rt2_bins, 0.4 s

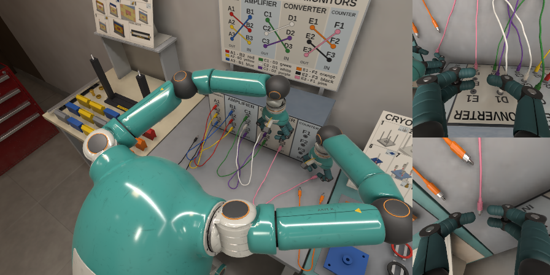R 517 -337 40, 12 -1 -99, 48 88 5, 18, tips 0 -18 130, 12 17 131, -12 17 130. L 495 -160 182, 13 0 -99, 1 100 0, 17, tips 0 18 130, 12 -17 130, -12 -17 130. Base. Camera -116 -351 868, 52 43 -74, 55 -83 -10

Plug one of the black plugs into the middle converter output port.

0 125 151 146 130 128 138 219 128 128 128 128 128 128 128 128 128 125 149 128 125 128 131 219 128 128 128 128 128 128 128 128 128 128 128 128
